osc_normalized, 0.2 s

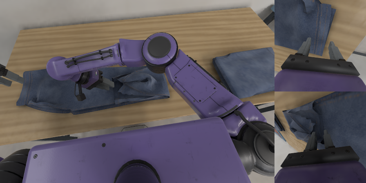R 379 91 851, 0 -60 -80, -3 80 -60, 26. L 461 541 870, 0 -15 -99, 0 99 -15, 61. Base. Head -9 66. Camera 109 -8 1347, 40 -6 -91, -15 -99 0

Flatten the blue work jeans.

[0.003, 0.019, 0.065, 0.075, 0.048, 0.075, 0.46, 0.000, 0.000, 0.000, 0.000, 0.000, 0.000, -0.29, 0.000, 0.000, 0.000, 0.000, 0.000]
